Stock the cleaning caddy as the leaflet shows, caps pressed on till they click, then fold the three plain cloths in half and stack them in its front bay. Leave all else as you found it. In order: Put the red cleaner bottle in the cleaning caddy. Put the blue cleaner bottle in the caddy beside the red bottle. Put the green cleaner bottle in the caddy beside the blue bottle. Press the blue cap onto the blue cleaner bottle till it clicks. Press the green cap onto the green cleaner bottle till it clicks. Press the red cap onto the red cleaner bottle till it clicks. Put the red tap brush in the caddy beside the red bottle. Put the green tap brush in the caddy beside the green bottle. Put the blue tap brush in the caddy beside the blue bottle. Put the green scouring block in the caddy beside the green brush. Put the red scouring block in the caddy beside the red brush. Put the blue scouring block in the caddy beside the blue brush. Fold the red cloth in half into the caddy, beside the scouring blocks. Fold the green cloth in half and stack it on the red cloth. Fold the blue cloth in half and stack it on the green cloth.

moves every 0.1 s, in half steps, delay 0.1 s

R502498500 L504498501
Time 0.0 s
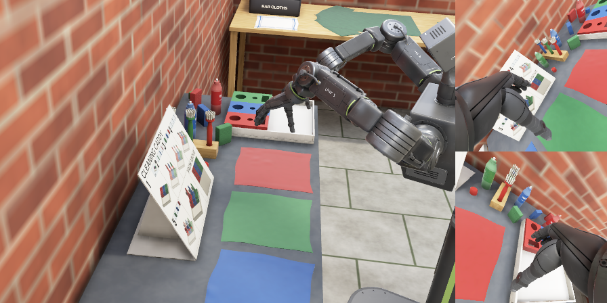C530 R564701680500600500413500549081t513490603i518589604m503590605r489590602l476588586e647646712 L538675586500600500587500451081t513510603i518411604m503410605r489410602l476412586e595640509

R502494500 L504494501
R504482501e498484500 L504480501e500482502
R504464501e500466500 L502462500e500464502
R504444501e500450500 L502444500e500448502
R504434501e500442500 L504432501e499440504
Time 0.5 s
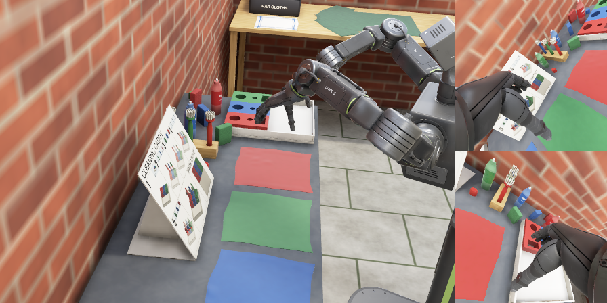C530 R564698680500600500413500549081t513490603i518589604m503590605r489590602l476588586e647644712 L538673586500600500587500451081t513510603i518411604m503410605r489410602l476412586e595638509

R504432501e500442500 L504432501e499438504
R502436500e498442500 L504436501e500438502
R502440500e498442500 L502440500e500440502
R502444500e498444500 L502444500e500440502
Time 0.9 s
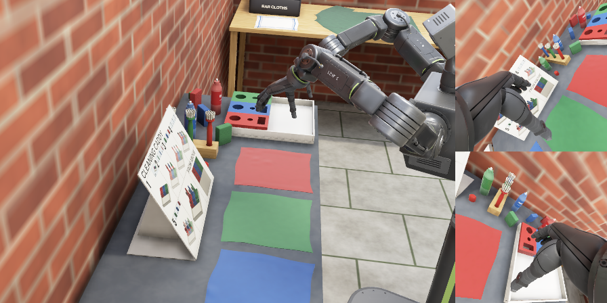C530 R564688680500600500413500549081t513490603i518589604m503590605r489590602l476588586e648635712 L538663586500600500587500451081t513510603i518411604m503410605r489410602l476412586e596629509

R504450501e498446500 L502448500e498444502
R504462501e496456501 L504462499e496454499
hold
L504490501
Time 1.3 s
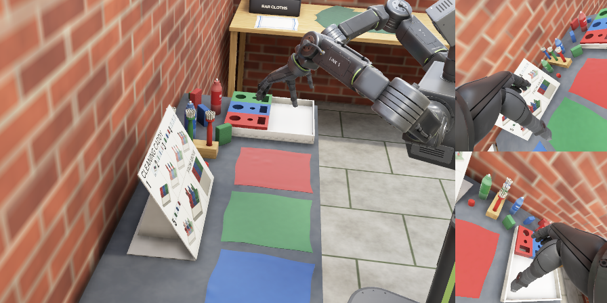C530 R564680680500600500413500549081t513490603i518589604m503590605r489590602l476588586e647626712 L538655586500600500587500451081t513510603i518411604m503410605r489410602l476412586e595620509

R502496500
hold
hold
hold
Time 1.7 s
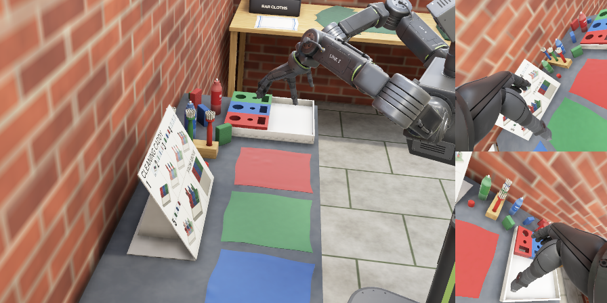C530 R564679680500600500413500549081t513490603i518589604m503590605r489590602l476588586e647625712 L538654586500600500587500451081t513510603i518411604m503410605r489410602l476412586e595618509

hold
B501499501
B504494503
B510487507
B516480512
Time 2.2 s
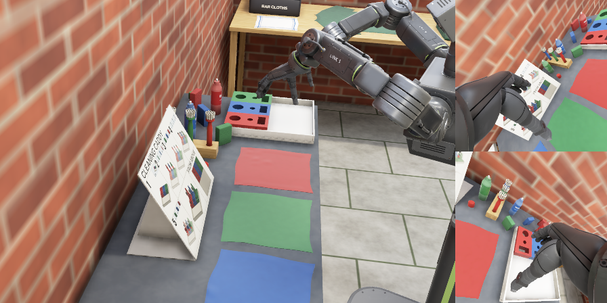C530 R564679680500600500412500548081t513490603i518589604m503590605r489590602l476588586e647625713 L538654586500600501588500452081t513510603i518411604m503410605r489410602l476412586e595618510

B522473516
B527466519
B531461522
B535456525
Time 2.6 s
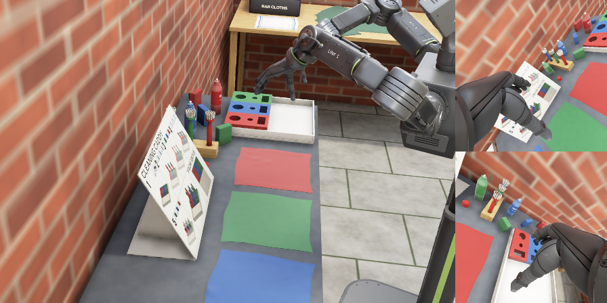C530 R558679689500600500410500544081t513490603i518589604m503590605r489590602l476588586e640625726 L536654594500600500590500456081t513510603i518411604m503410605r489410602l476412586e597618521

B539452528
B542448530
B544446531
B545444532
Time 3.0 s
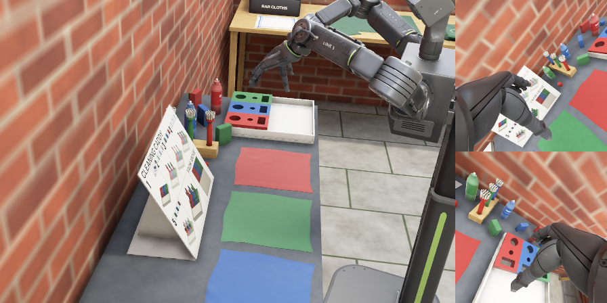C530 R547679704500600500407500537081t513490603i518589604m503590605r489590602l476588586e625625747 L532654608500600500593500463081t513510603i518411604m503410605r489410602l476412586e599618539

B546444533
B546444533
B545445532
B543447530
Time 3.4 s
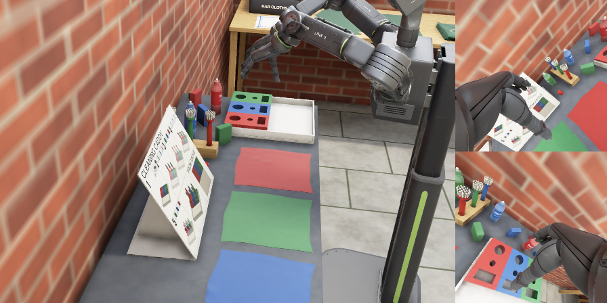C530 R531679722500600500404500528081t513490603i518589604m503590605r489590602l476588586e605625771 L526654625500600500596500472081t513510603i518411604m503410605r489410602l476412586e599618562

B540451528
B536455526
B532460524
B528465521
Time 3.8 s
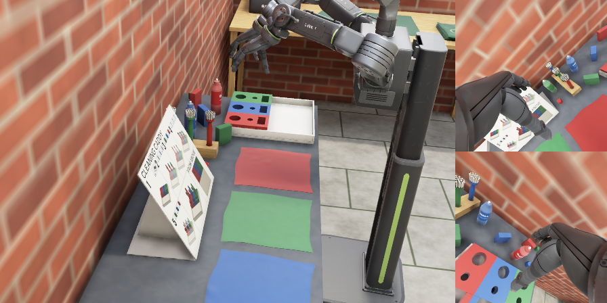C530 R516679736500600500402500520081t513490603i518589604m503590605r489590602l476588586e586625791 L519654639500600500598500480081t513510603i518411604m503410605r489410602l476412586e598618582

B523471517
B518477513
B512485508
B506492504
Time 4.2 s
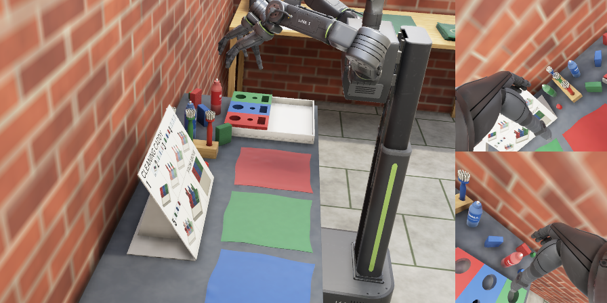C530 R507679744500600500401500515081t513490603i518589604m503590605r489590602l476588586e574625802 L515654647500600500599500485081t513510603i518411604m503410605r489410602l476412586e596619594

hold
hold
hold
hold
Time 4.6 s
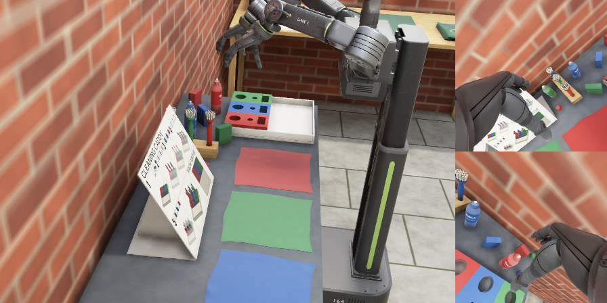C530 R506679744500600500401500514081t513490603i518589604m503590605r489590602l476588586e572625804 L515653647500600500599500486081t513510603i518411604m503410605r489410602l476412586e596619596

hold
hold
hold
hold
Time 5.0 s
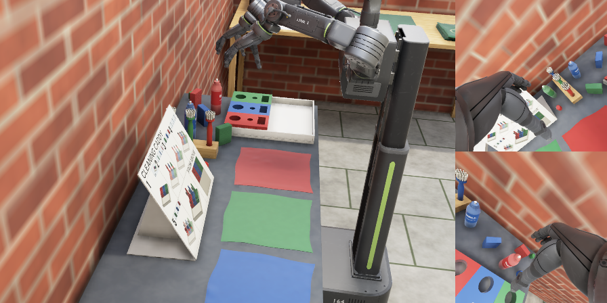C530 R506679744500600500401500514081t513490603i518589604m503590605r489590602l476588586e572625804 L514654647500600500599500486081t513510603i518411604m503410605r489410602l476412586e596618596

hold
hold
hold
hold
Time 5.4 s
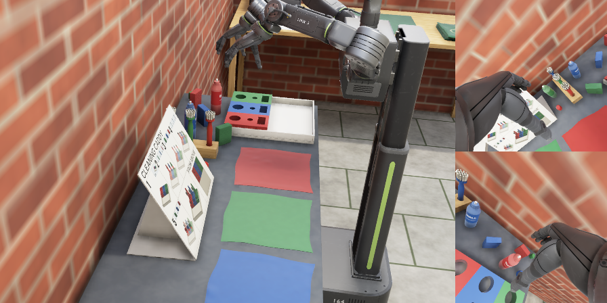C530 R506679744500600500401500514081t513490603i518589604m503590605r489590602l476588586e572625804 L514654647500600500599500486081t513510603i518411604m503410605r489410602l476412586e596618596

Rr500498500
Ri501500500m501500500r500479500l501492504
Ri502500500r501453487l503466504
Rm502500500r502449465l506447487
Rr502465454l505455465
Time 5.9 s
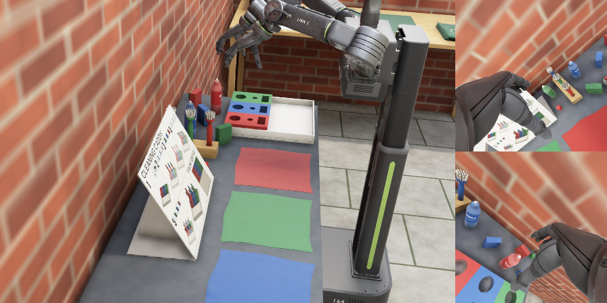C530 R506679744500600500401500514081t513490603i519589604m504590605r490568602l477578590e572625804 L514654647500600500599500486081t513510603i518411604m503410605r489410602l476412586e596618596

Rr501489468l503477462
Rr501499485l500496475
Rr500500496l500500493
R502502502t500503501i500494501m500497500r500499497l500500496
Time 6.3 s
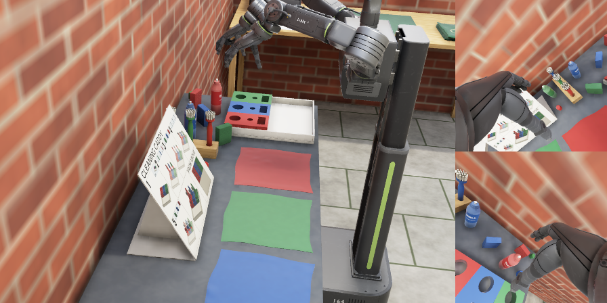C530 R506679744500600500401500514081t513489603i520589604m505590605r491534558l482532554e572625804 L514654647500600500599500486081t513510603i518411604m503410605r489410602l476412586e596618596

R496512509494500501500t500505501i500492501m500495500
R488528516487500501500m500495500r500500499
R478546526481498504500t500505501i500496500m500495500
R471562533474498505500t500505500m500495500
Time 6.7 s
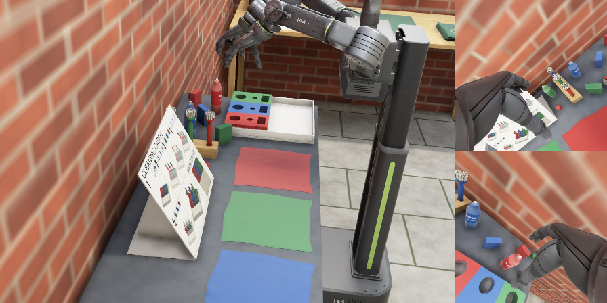C530 R505681745500600498401500514077t513494604i520581605m505585605r491533555l482532550e572626805 L514654647500600500599500486081t513510603i518411604m503410605r489410602l476412586e596618596

R467572538472498504500t500502500m500499500
R465576540470498506500t500512501i500494500m500495500r500500499l501501499
R465578540470498506500t500501500i501500500m500498500r500500501l501500500
R465578538468500506500t500510501i500496501m500494500r500500499l500500499
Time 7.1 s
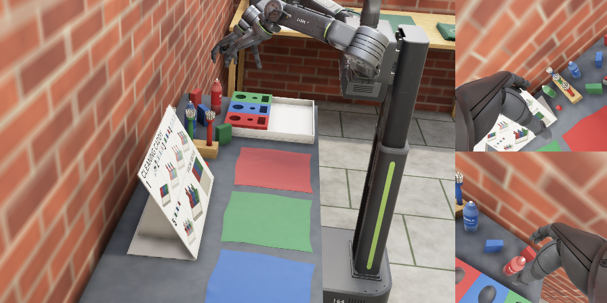C530 R500691749498599484401500513069t513499605i520579605m505582605r492534555l482533550e572635811 L514654647500600500599500486081t513510603i518411604m503410605r489410602l476412586e596618596

R470580535472500504500t500496499i500503500m500501500r500500501l500500501
R476584528476500505500m500501500
R486588519
R494588511e490548498
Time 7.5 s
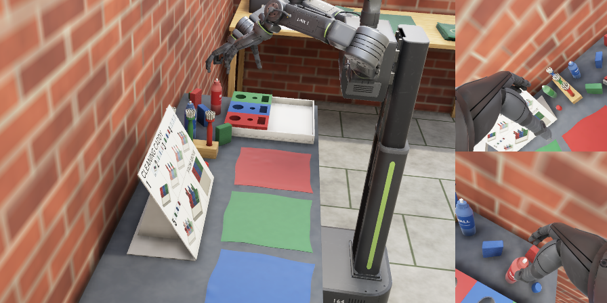C530 R494704754497595469401500512065t513501605i520578606m505579605r492534556l482533550e573646816 L514654647500600500599500486081t513510603i518411604m503410605r489410602l476412586e596618596

R499584504
R502576500
R504562501
R504546501
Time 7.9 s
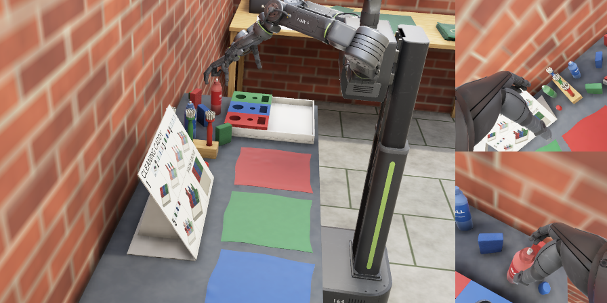C530 R493717755496594466401500512068t513499604i520579605m505580605r492534556l482533550e572653816 L514654647500600500599500486081t513510603i518411604m503410605r489410602l476412586e596619596

R504528501
R502514500
R502504500
hold
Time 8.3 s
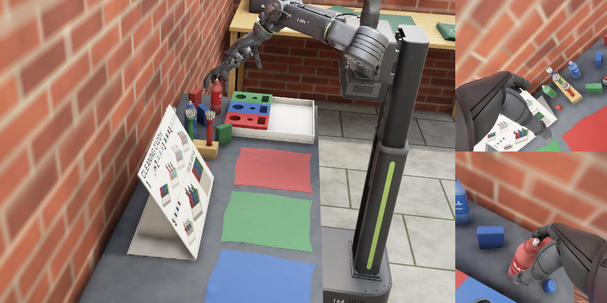C530 R493723755495594466401500512068t513499604i520579605m505580605r492534556l482533550e571656815 L514654647500600500599500486081t513510603i518411604m503410605r489410602l476412586e596619596

hold
hold
hold
R504498501
R504496501
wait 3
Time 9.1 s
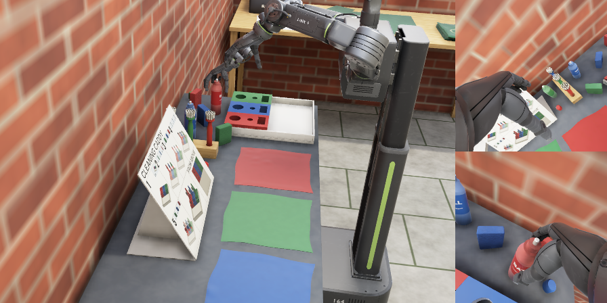C530 R493723755495594466401500512068t513499604i520579605m505580605r492534556l482533550e571656815 L514654647500600500599500486081t513510603i518411604m503410605r489410602l476412586e596619596

Rt500502500m500499500
Rt500506500i500495500m500495500
hold
Rt500506500m500495500
Rt500506500i500495500m500495500
Rt500506500i500495500m500495500
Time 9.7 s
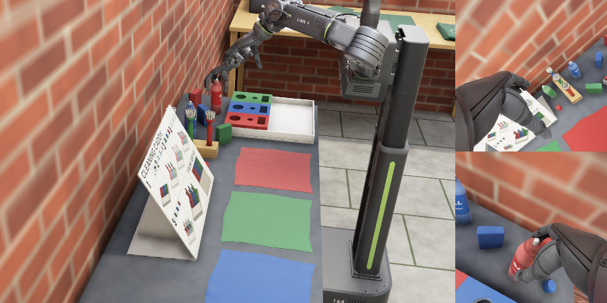C530 R493723755495594466401500512058t513504604i520575605m505575605r492534556l482533550e571656815 L514654647500600500599500486081t513510603i518411604m503410605r489410602l476412586e596619596

Rt500505500m500495500
Rt500505500i500495500m500495500
Rt500504500i500495500m500495500
Rt500504500i500495500m500495500
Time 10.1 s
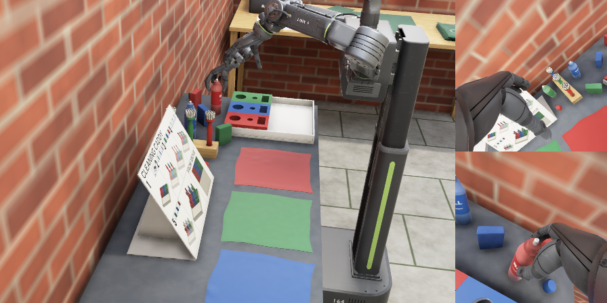C530 R493723755495594466401500512046t513511604i520570605m505569605r492534556l482533550e571656815 L514654647500600500599500486081t513510603i518411604m503410605r489410602l476412586e596619596

Rt500504500i500495500m500495500
Rt500499500i500495500m500495500
Rt500501500i500499500m500499500
Rt500511499i500496500m500496499r500500498l500500499
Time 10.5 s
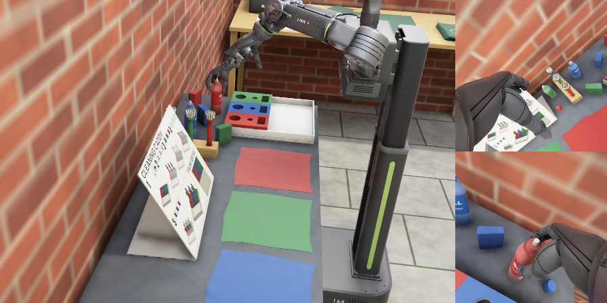C530 R493723755495594466401500512040t513511604i520564606m505564606r492534556l482533550e571656815 L514654647500600500599500486081t513510603i518411604m503410605r489410602l476412586e596619596

Rt501521497i499493499m500493498l500500498
Rt502524495i499490498m500490497r500500497l501500498
Rm500489497l501500498
Rt502524494i499487497m500487496r500500498l501500498
Rt501523494r500500498
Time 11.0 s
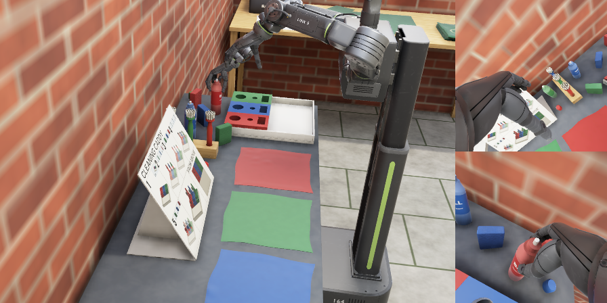C530 R493723755495594466401500512037t513514605i520564605m506564605r492534553l483533548e571656815 L514654647500600500599500486081t513510603i518411604m503410605r489410602l476412586e596619596

Rr500500498l500500498
Rr500500498l500500498
hold
Rr500500498l500501498
hold
R503490503
R503474503r500501498l500501499
R502450502
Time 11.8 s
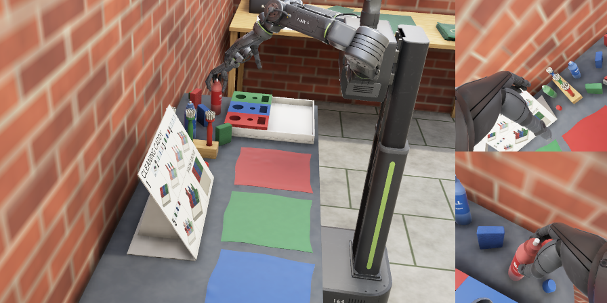C530 R493723755496594466401500513037t513514604i520563605m506564605r492533549l482534544e572656815 L514654647500600500599500486081t513510603i518411604m503410605r489410602l476412586e596619596

R502428500
R504414499
R505406495
R514416483t503524494r500501499l500500499e505452497
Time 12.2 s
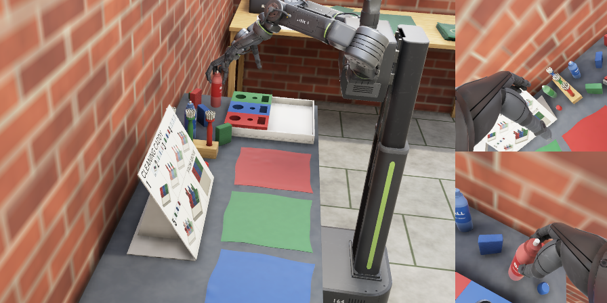C530 R493712755495594466401499513037t512514604i520563605m506564605r492534548l482535543e573652816 L514654647500600500599500486081t513510603i518411604m503410605r489410602l476412586e596619596

R524432462
R535456442
R542476429
R545488422
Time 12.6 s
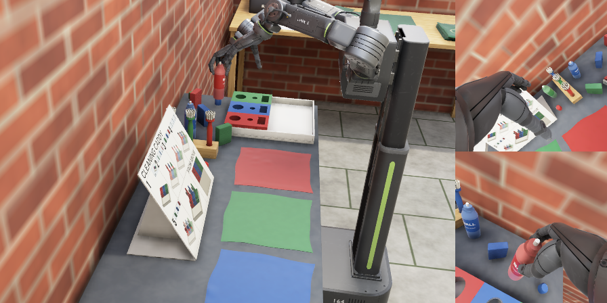C530 R496702750495594466401499513037t513514605i520563605m506564605r492535547l482535543e573645816 L514654647500600500599500486081t513510603i518411604m503410605r489410602l476412586e596618596

R546494420
R548496418
R548496418
R548496418
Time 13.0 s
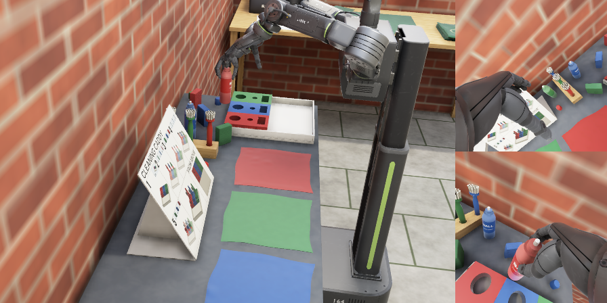C530 R503702737495594466401499513037t513514605i520563605m506564605r492535547l482535543e570644812 L514654647500600500599500486081t513510603i518411604m503410605r489410602l476412586e596618596

R548496420498498500500
R542506427
R538520438
R527530459
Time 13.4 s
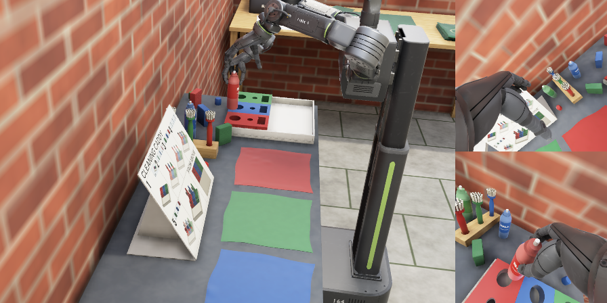C530 R510702725496594466401500512037t513514605i520563605m506564605r492535547l482535543e566644806 L514654647500600500599500486081t513510603i518411604m503410605r489410602l476412586e596618596

R517534477
R510526492e490514488
R504516499e495504493
hold
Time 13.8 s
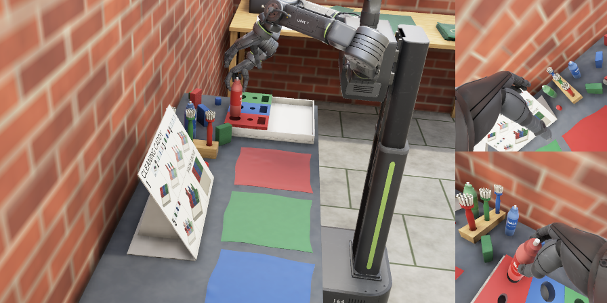C530 R513707720496594466401500512037t513514605i520563605m506564605r492535547l482535543e563647802 L514654647500600500599500486081t513510603i518411604m503410605r489410602l476412586e596618596

hold
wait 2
R502500500
R502504500502500500500
R502510500
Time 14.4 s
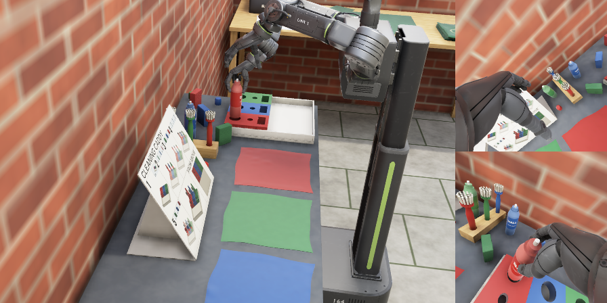C530 R513708720496594466401500512037t513514605i520563605m506564605r492535547l482535543e563646802 L514654647500600500599500486081t513510603i518411604m503410605r489410602l476412586e596619596

R502512500502500498500
R502514502
R503514503t504524494m499488497r499501500
R503514503
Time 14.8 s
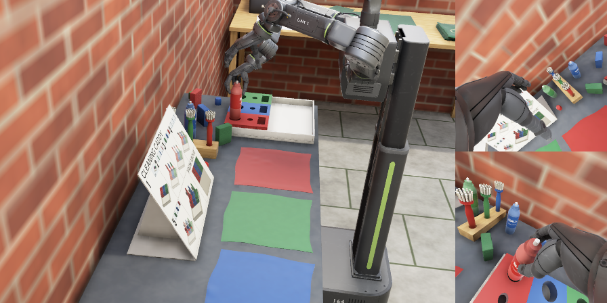C530 R512710720496594467401500512037t513514605i520563605m506564605r492535547l482535543e562647801 L514654647500600500599500486081t513510603i518411604m503410605r489410602l476412586e596619596

R503512503
R502512502
R502514502
R504514501
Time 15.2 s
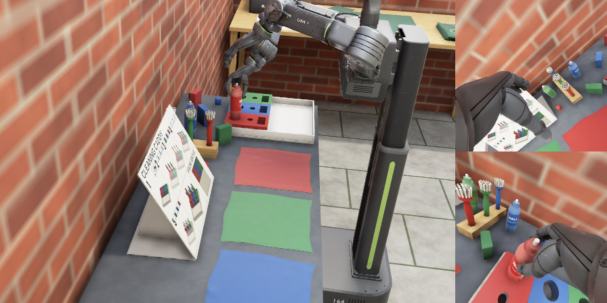C530 R512712720496594467401500512037t515514605i520563605m505563605r491536547l482535543e562649801 L514654647500600500599500486081t513510603i518411604m503410605r489410602l476412586e596619596

R504514501t501524494
R504512501
R502512502
R502514502
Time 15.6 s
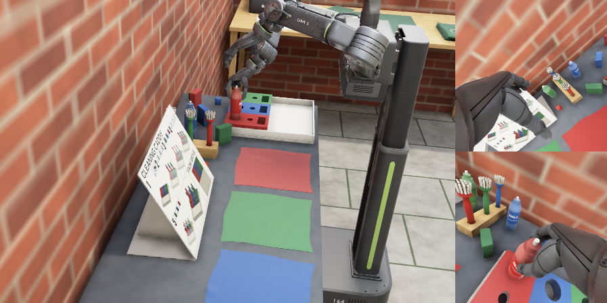C530 R512715720496594467401500512037t515514605i520563605m505563605r491536547l482535543e561651801 L514654647500600500599500486081t513510603i518411604m503410605r489410602l476412586e596619596

R502514502
R503514503
R504514501t500524494
R504514501
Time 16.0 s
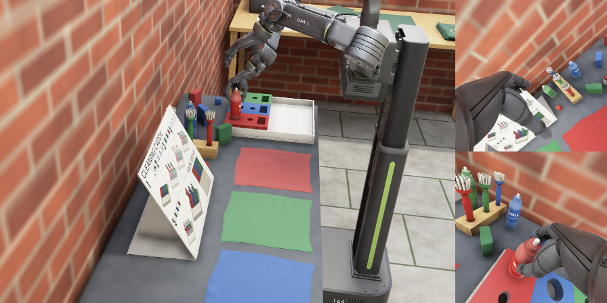C530 R512717720497594467401501512037t514514605i520563605m505564605r491536547l482535543e561652800 L514654647500600500599500486081t513510603i518411604m503410605r489410602l476412586e596619596

R504514501
R503512503
R503512503
R502514502
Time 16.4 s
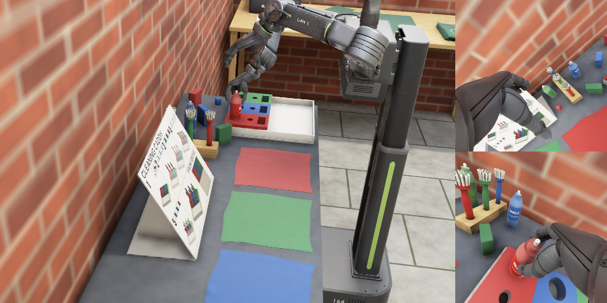C530 R513720720497594467401501512037t513514605i520563605m505564605r491536547l482535543e561654800 L514654647500600500599500486081t513510603i518411604m503410605r489410602l476412586e596619596

R502516502
R502496502
hold
hold
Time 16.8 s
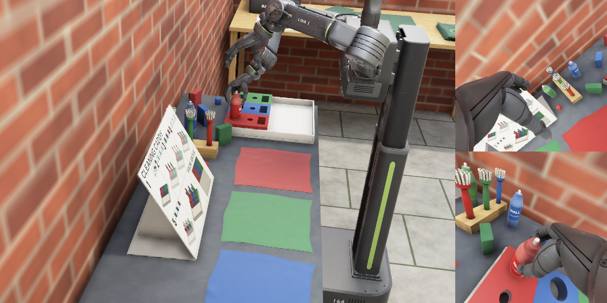C530 R513720720496594467401500512037t514514605i520563605m505563605r491536547l482535543e561655800 L515654647500600500599500486081t513510603i518411604m503410605r489410602l476412586e596618596

hold
hold
hold
R504500501t500514497i499494499m500494498
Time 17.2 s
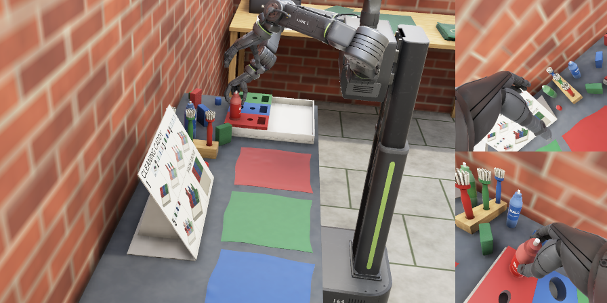C530 R512720720497594467401501512037t513514605i520563605m505564605r491536547l482535543e561654800 L514654647500600500599500486081t513510603i518411604m503410605r489410602l476412586e596619596

Rt500501500i500499500m500499500
Rt500499500i500501500m500501500
Rt501499500i500502500m500501500
Rt500499500i500502500m500502500
Rt500498500i500503500m500503500
R502498502t500492500i500507500m500508500r500500501l500499502
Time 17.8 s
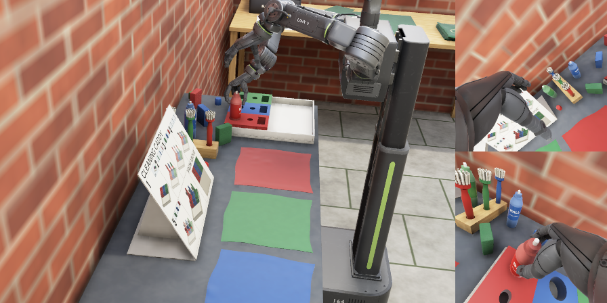C530 R513720720496594467401500512042t514511605i520566605m505566605r491536547l482535543e561654800 L514654647500600500599500486081t513510603i518411604m503410605r489410602l476412586e596619596

Rt499488500i500512500m500512500r500498505l501499504
Rt499490500r500499504l500499503
Rl501498503
Rr501498503l500499504
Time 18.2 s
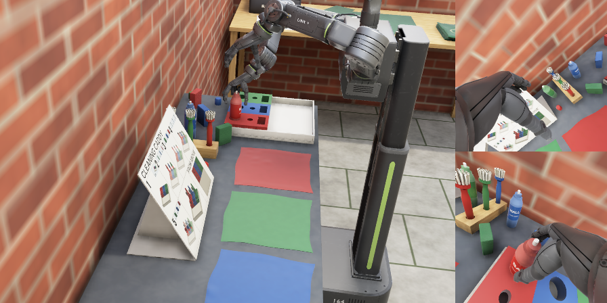C530 R512720720497594467401501512064t513500605i520577605m505577606r491535551l482534546e561654800 L514654647500600500599500486081t513510603i518411604m503410605r489410602l476412586e596619596

hold
Rr500499503
Rt500501500
hold
Rr500501501
